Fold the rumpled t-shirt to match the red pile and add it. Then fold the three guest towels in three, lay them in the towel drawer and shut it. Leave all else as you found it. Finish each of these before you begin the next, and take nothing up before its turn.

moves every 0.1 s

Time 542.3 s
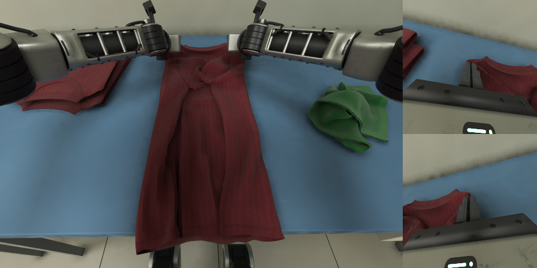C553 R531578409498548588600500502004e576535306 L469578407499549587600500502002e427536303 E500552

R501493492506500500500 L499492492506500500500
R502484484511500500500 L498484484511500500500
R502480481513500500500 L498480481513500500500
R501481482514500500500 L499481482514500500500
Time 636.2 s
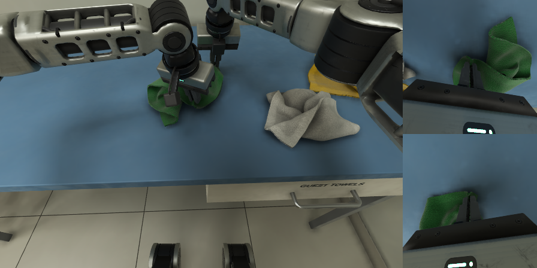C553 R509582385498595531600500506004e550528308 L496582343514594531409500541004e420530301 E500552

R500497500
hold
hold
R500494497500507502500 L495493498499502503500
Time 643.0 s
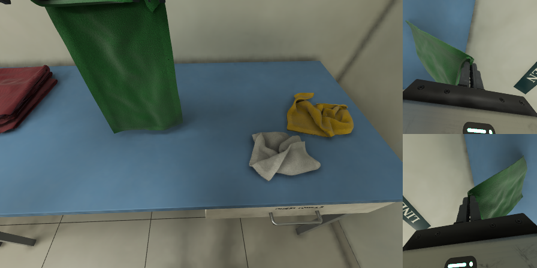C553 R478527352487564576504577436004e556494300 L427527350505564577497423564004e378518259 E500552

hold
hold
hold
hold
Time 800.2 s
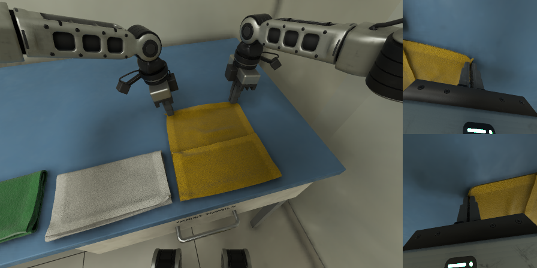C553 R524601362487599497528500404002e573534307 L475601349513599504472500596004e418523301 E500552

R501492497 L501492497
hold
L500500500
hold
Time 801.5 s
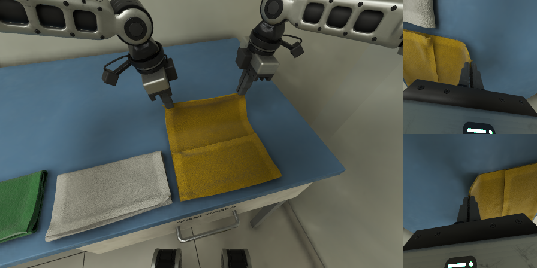C553 R528584352481598504527509404002e590525301 L479584338514598513472491596004e411511295 E500552

R507476473 L507477473
R508483471 L508483471e498484493
R508490470500500500500 L508489469500500500500
R508492469 L508492469
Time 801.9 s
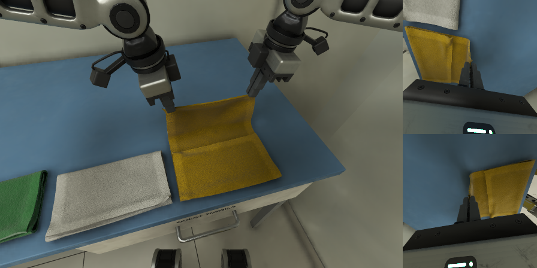C553 R531576339481598505527511404002e600521294 L482576325514598515472489595004e410504292 E500552

R508493469 L508494469
R509500468498500501500 L509501468499501499500
R509508468497500502500e518502483 L509508468498501498500e502497500
R509511468497499502500 L509511468498500497500e503498501
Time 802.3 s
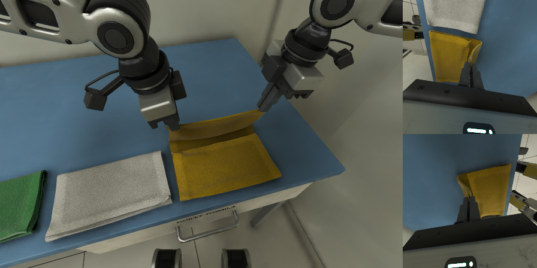C553 R535576325479598504527509404002e609521287 L486576311515598514473490596004e410501291 E500552

R509512468497499501500 L509511469498500497500e503501502
R507516472496500501500 L508516472497500497500e504506505
R506521476494500501500 L507521475496500497500e504510507
R506524477494500501500 L507524476496500496500e505513508
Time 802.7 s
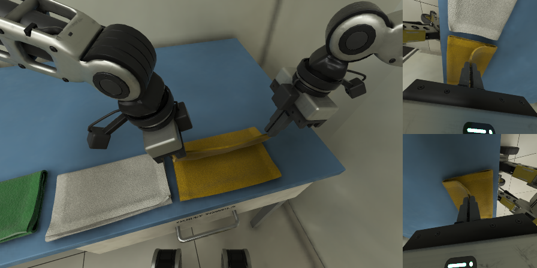C553 R539583312478597498527504404002e615524280 L490583299520597510472495596004e412503293 E500552

R506524477495500501500 L506524478496500496500
R506522481495500500500 L505522482496501498500
R504521486495500499500 L504521485495500499500
R503521488496500499500 L503520487495500499500
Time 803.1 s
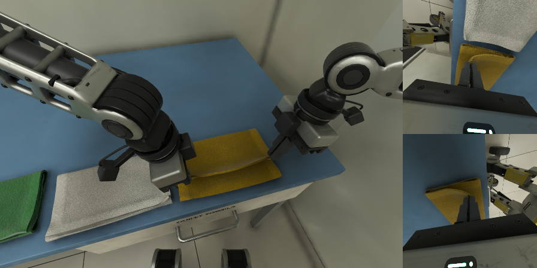C553 R541593304478597490527497404002e618528278 L493593290524597504472503596004e414510297 E500552

R503519489496500499500 L502519489496500499500
R502511493 L502511493498500499500
R501503498 L501503498
hold
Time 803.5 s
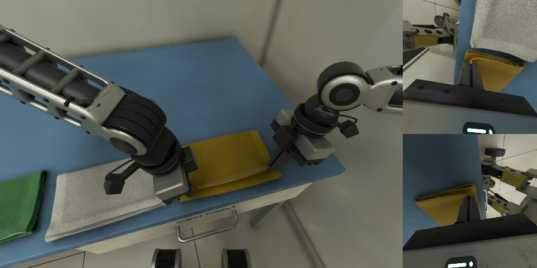C553 R542598301478597487527493404002e618530277 L494598287525597501472506596004e416514298 E500552

hold
hold
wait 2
L499500501
hold
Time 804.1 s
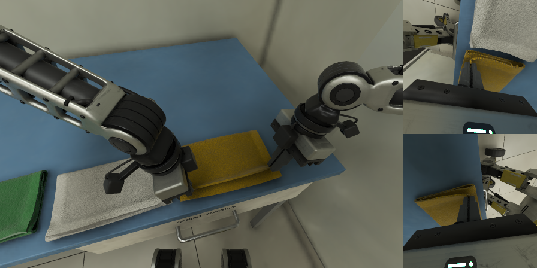C553 R542598301478597487527493404002e618530277 L493598287525597501472506596004e415514298 E500552

L500500500
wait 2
R500501498 L500501499
R501502496500501500510 L500502498499501500505
R501502495499501500507 L501501497
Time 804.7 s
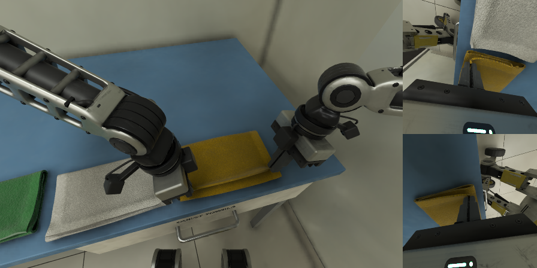C553 R543598300478597487526493404010e618531277 L494599287525597500473507596005e415515298 E500552

R501501496498500499506 L501500497498501499511
R501500496497500499500 L501500496498500499500
R501499496497500499500 L501500496498500499500
R503499492496500499500 L503500491496500499500
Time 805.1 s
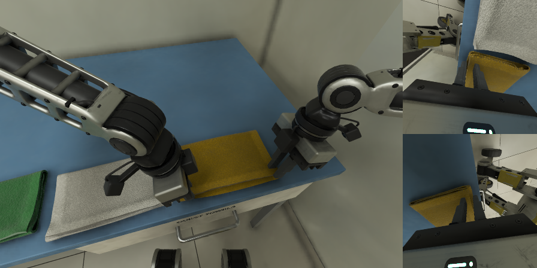C553 R543599298480597484526489404016e618531277 L494599285526596497474510596016e415515298 E500552

R503499488495500499500 L504499488494499499500
R503499486494499499500 L504498486493500498500e502501500
R503497488494499498506 L503496487494500498506
R501485499498500499500 L500486498498500500500
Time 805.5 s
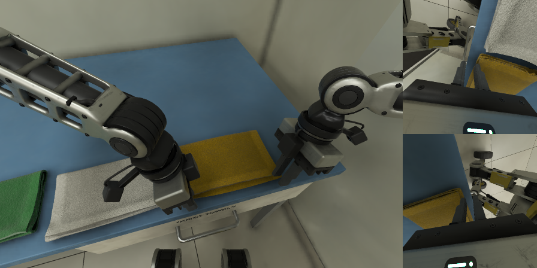C553 R545598293482595475526481406022e618531276 L496598280528595488474519594022e415516298 E500552

R498473510502500500506 L498474510502500502506
R496469514504500499500e497484504 L496468514504500503500
R496468515505500499506e497482504 L496468515504500503506
R496468515505499500500 L496468515504500503500
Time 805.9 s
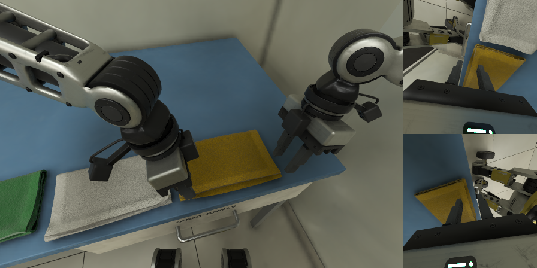C553 R543584298483597481526486405034e618524277 L494584285525597493473514595034e413507295 E500552

R496470514504499500500 L496470514503501502500
R498482508 L498482508502501501500
R499494503501500500500 L499495503
hold
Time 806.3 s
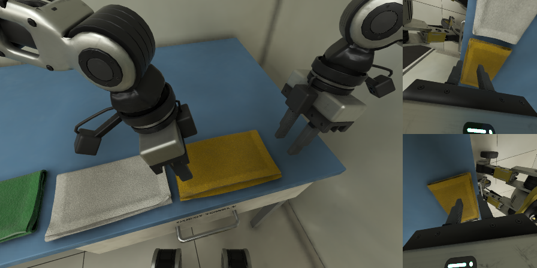C553 R542576302483597484527489404034e616521279 L493576289523597496473510596034e411503292 E500552

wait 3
R500501500
hold
L501500500
hold
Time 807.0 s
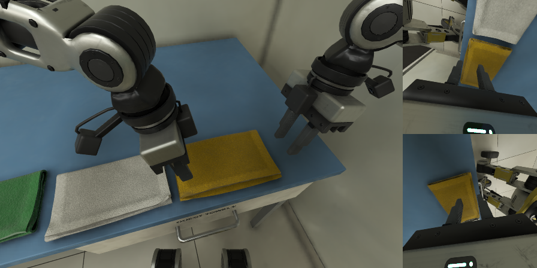C553 R542576302483597485527490404034e616521278 L493576289523597496474510596034e411503292 E500552

hold
hold
B497500499
B490500497
R500500499 L500500499 B480500495
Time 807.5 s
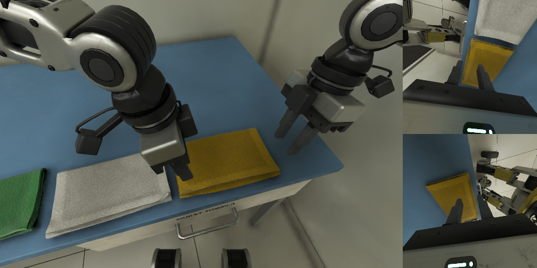C553 R542576302483597484527489404034e616521278 L493576288523597496474511596034e411503292 E500552

B470500492
B460500490
B452501487
B446501485
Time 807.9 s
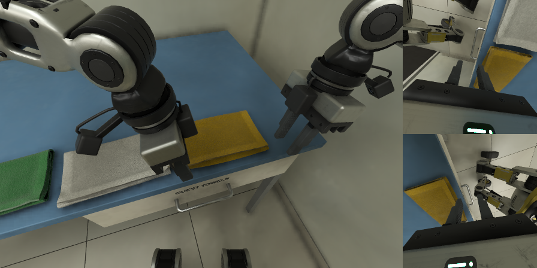C553 R542576302483597484527489404034e616521282 L493576289523597496474511596034e411503295 E500552

B441501484
B437501484
B435501483
B434501482
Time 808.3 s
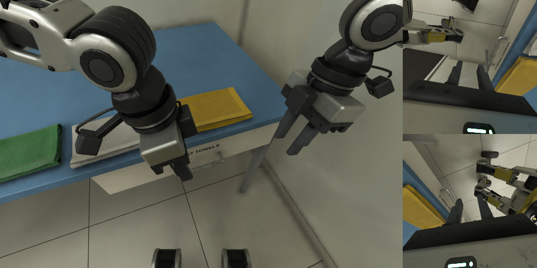C553 R542576302483597484527490404034e616521279 L493576289523597496474510596034e411503292 E500552

B436501483
B439501484
B444501485
B450501486
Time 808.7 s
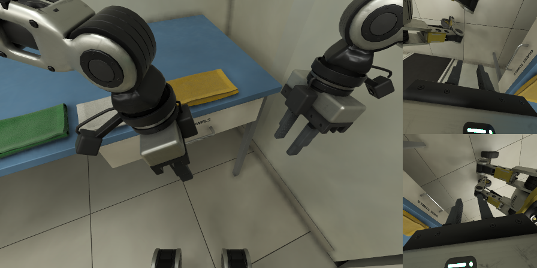C552 R542576302482597485527490404034e616521282 L493576289523597496474510596034e411503295 E500552

B458500488
B466500491
B476500494
B486500496
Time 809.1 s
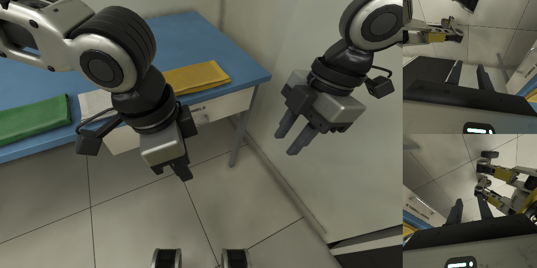C552 R542576302483597485527490404034e616521280 L493576289523597496473510596034e411503293 E500552

B495500500
B500500511
B501500527
R499500500 L499500500500499500500 B500500542
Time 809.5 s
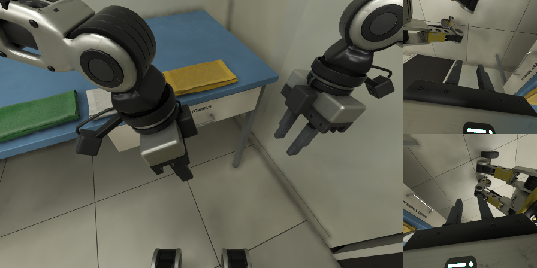C553 R542576302482597485527490404034e617521276 L493576289523597496473510596034e412503294 E500552

B499500554
R499500500 B499500562
B500500567
L499500500 B500500567
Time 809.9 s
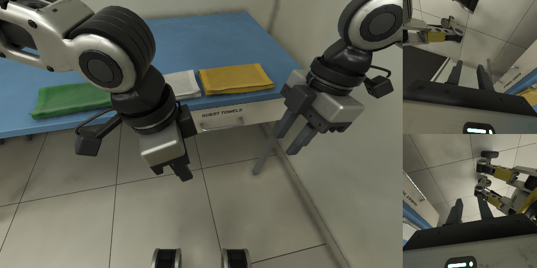C553 R542576302483597484527490404034e618521276 L493576289523597496473510596034e413503294 E500552

B500500562
B500500554
L501500500 B500500542
B500500527
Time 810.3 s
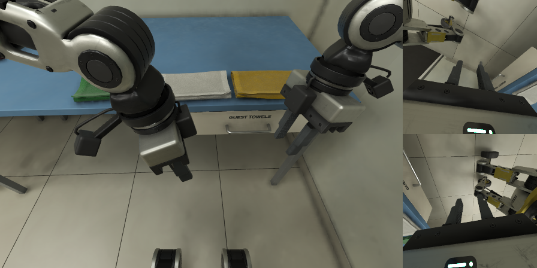C553 R542576302483597484527489404034e616521279 L493576289523597496473510596034e411503292 E500552

B500500512
R501500500 L501500500
hold
hold
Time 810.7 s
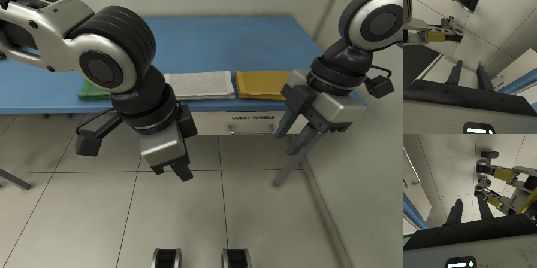C553 R542576302483597484527490404034e616521279 L493576289523597496473510596034e411503292 E500552

hold
R505512512507502502500 L490500513506502501500
R511524524513504504500 L480499527511504502500
R513528528515504505500 L477498532513505503500
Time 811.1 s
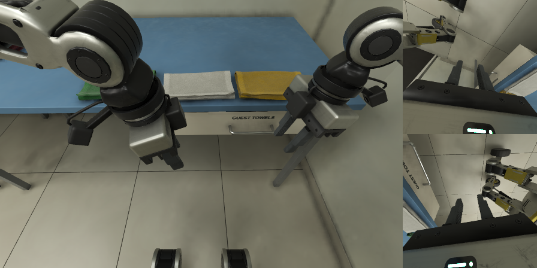C553 R545583309478598497524503403034e619524276 L487576296521598506476499597034e407503290 E500552

R513527528516504505500 L477498532514505503500
R513527528516504505500 L477499531514505503500
R513527528516505505500 L477499531513505503500e484500487
R514526529516505505500 L478498531513505503500e484500487
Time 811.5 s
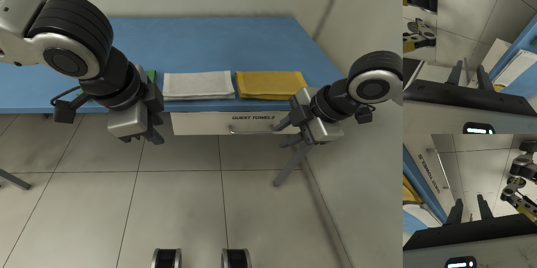C553 R550595321471593522516527405034e623530268 L477575310518595524485478596034e400503284 E500552

R514526528516504505500 L478497531514505503500e483502487
R513526528516504505500 L477497531514505503500
R513526528515505505497 L478498531513505502500
R514525528515505505500 L478498531513505502500
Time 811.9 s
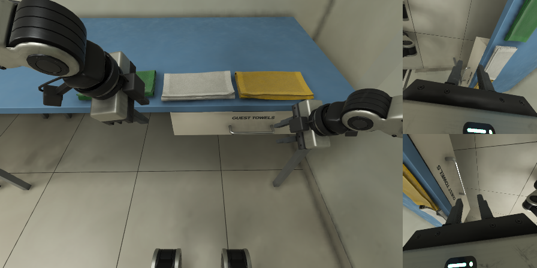C553 R556607334466583544507549413031e625535265 L467574324517589542494459591034e393506278 E500552

R512525528515504505500 L479498528512504503500
R502528525512501505500 L488498517508502502500
R492532523509498505500 L496499505
R488533523508497505500
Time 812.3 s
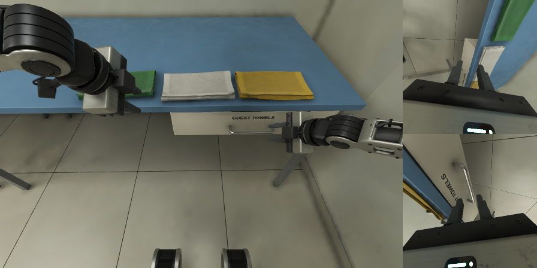C553 R556620345460572557503563422031e622543268 L462574330516585550498450587034e389508275 E500552

R488531521507497504500 L500500500
R492519513504498503500
hold
hold
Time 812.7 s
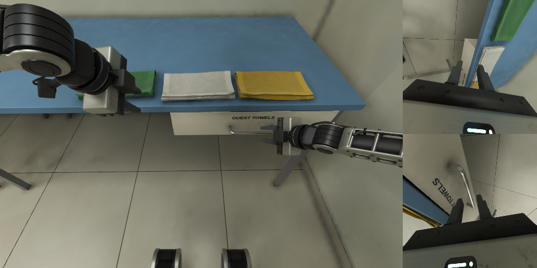C553 R553627349456567559502567426031e618551272 L462573330516585550497450587034e389508275 E500552

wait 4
R500500501
hold
hold
hold
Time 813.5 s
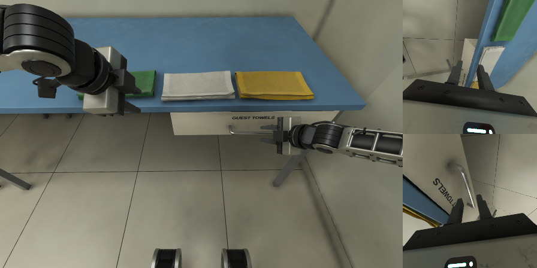C553 R553627349456567559502567426031e618551272 L462574330516585550497450587034e389508275 E500552

R497504504500500500497
R494508508
R494509508
R494509508
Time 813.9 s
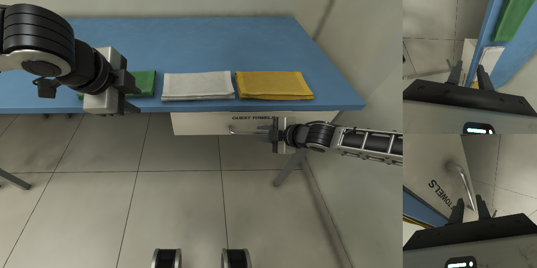C553 R551630352456567559502567425028e615553274 L462574330516585550497450587034e389508275 E500552

R495509508
R495509508
R495508507500500500497
R495507506
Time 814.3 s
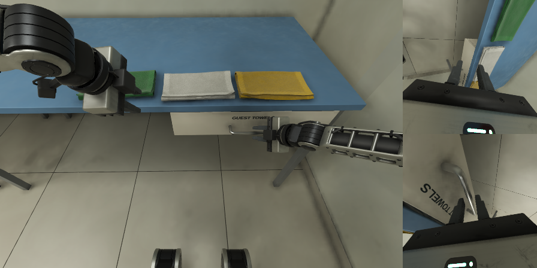C553 R548634356456567559502567426025e611555278 L462574330516585550497450587034e389508275 E500552

R497505504
hold
hold
R500499500500500499492
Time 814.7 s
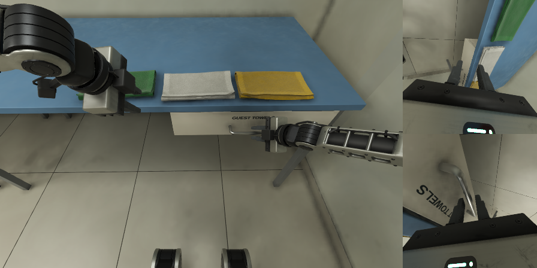C553 R548635356456568559502567425017e610556279 L462574330516585550497450587034e389508275 E500552

hold
hold
hold
R500500500500500500492
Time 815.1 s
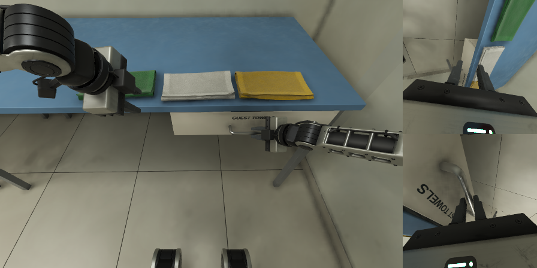C553 R548635356456568559503567426012e610556279 L462574330516585550497450587034e389508275 E500552

hold
hold
hold
hold
R500500500500501501494
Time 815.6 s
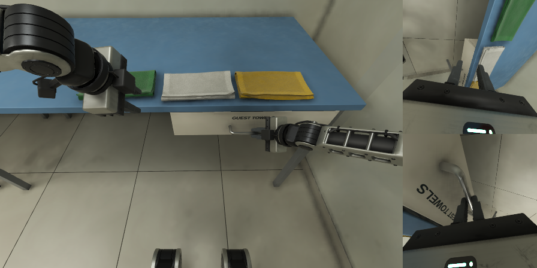C553 R548635356456568559503567426012e610556279 L462574330516585550497450587034e389508275 E500552

R500500500500501501494
R500500500500501501494
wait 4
R500500496
R500500491
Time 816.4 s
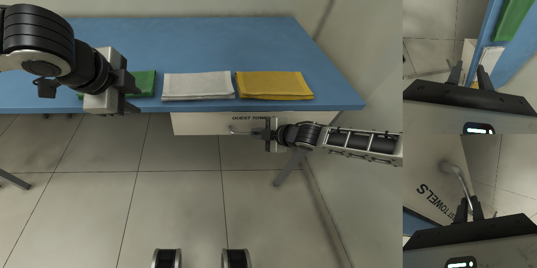C553 R548635356456568559503567426012e611557278 L462574330516585550497450587034e389508275 E500552

R500500487
R500500486
R500500481499500501500
R500500475
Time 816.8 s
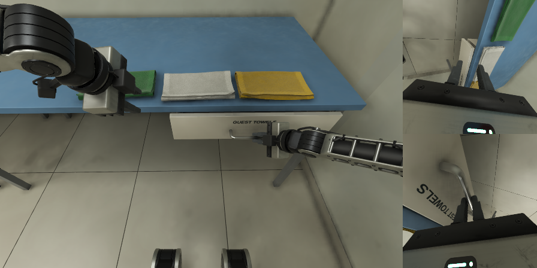C553 R548635350457568559503567426012e614559273 L462574330516585550497450587034e389508275 E500552

R500500472498500501500
R500500472
R500500473498500501500
R500500475498500501500
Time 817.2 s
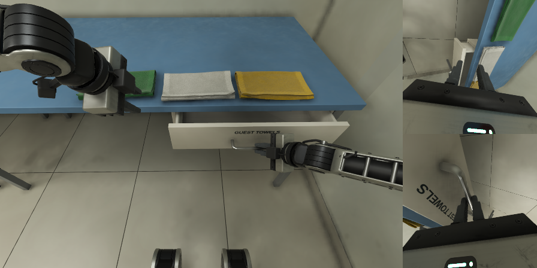C553 R548635338457569558503566425012e618560264 L462574330516585550497450587034e389508275 E500552

R500500485498500501500
R500500495
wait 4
R500500499
R500501499
hold
hold
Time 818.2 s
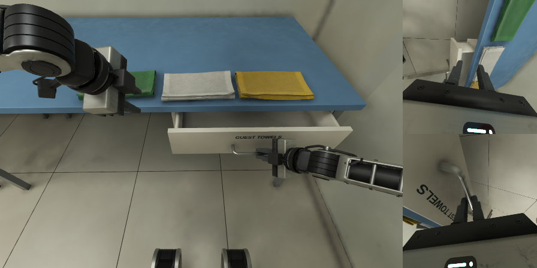C553 R548635334457570557503565424012e619559262 L462574330516585550497450587034e389508275 E500552

R500501485498500501500
R500501472497500501500
R500501465496500501500
R500501467496500501500
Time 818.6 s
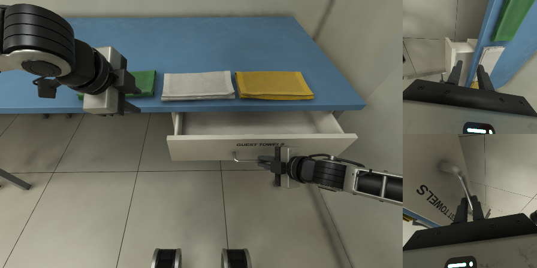C553 R549635325457571556503563422012e622558257 L462574330516585550497450587034e389508275 E500552

R500501468496500501500
R500501467496500501500
R500501467496501501500
R500501469496501501500
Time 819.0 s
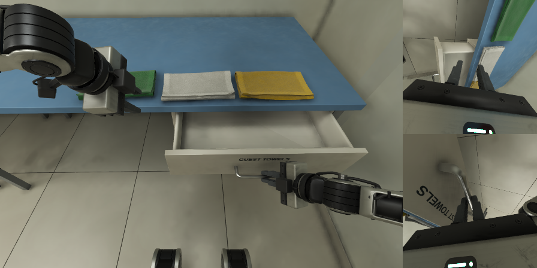C553 R549635311457573553503559420012e625556250 L462574330516585550497450587034e389508275 E500552

R499501480
hold
hold
hold
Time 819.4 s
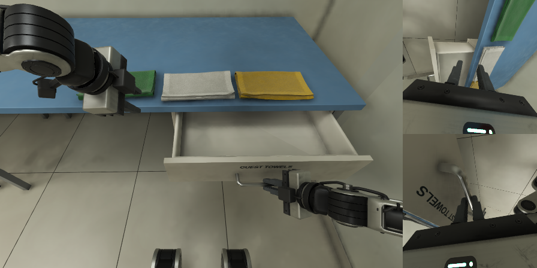C553 R549635306457574552503558419012e626555247 L462574330516585550497450587034e389508275 E500552

R499501491498500501500
R499501483
R499501478497500501500
R499502479
